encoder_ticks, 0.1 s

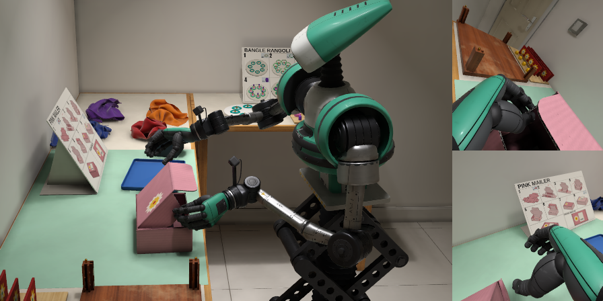R joints 18 59 -29 134 3 -70 118, 515 -215 981, 62 39 -68, 66 -73 17, 60, tips 15 9 124, 21 84 125, 5 85 125, -12 85 121, -27 87 109. L joints 3 14 -45 119 -64 -74 150, 475 73 926, 92 -29 -26, -30 -95 1, 0, tips 14 -40 124, 20 -53 125, 3 -53 125, -12 -48 120, -28 -51 109. Torso joints 267. Base. Camera 627 1631 1688, -17 -92 -35, -99 17 3
2258,2718,1723,3573,2078,1256,3385,60,15,9,124,21,84,125,5,85,125,-12,85,121,-27,87,109,2080,2207,1532,3397,1319,1204,3757,0,14,-40,124,20,-53,125,3,-53,125,-12,-48,120,-28,-51,109,267,0,0,2048

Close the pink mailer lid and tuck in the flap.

2486,2674,1663,3527,2333,1152,3098,60,15,9,124,21,84,125,5,85,125,-12,84,122,-27,86,109,2081,2208,1533,3396,1324,1207,3754,0,16,-62,114,20,-40,119,4,-46,122,-12,-48,120,-28,-51,109,267,0,0,2048
